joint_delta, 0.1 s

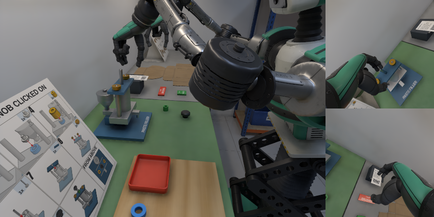R joints 105 50 -62 97 -112 95 -137, 585 -227 273, 0 0 -100, 100 -6 0, 60, tips 15 9 124, 24 84 126, 6 84 125, -10 40 67, -21 39 60. L joints 112 32 -73 88 73 -84 42, 604 64 258, 0 -1 -100, -97 24 0, 42, tips 15 -18 124, 24 -76 125, 6 -75 125, -10 -40 66, -21 -39 60. Torso joints 180. Base. Camera 358 685 422, 19 -87 -46, -98 -22 2

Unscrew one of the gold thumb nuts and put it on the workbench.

R500500500500500500500501t500500500i500500500m500500500r500500500l500500500 L493525523453531518380501t500500500i500500500m500500500r500500499l500500500 B500500500
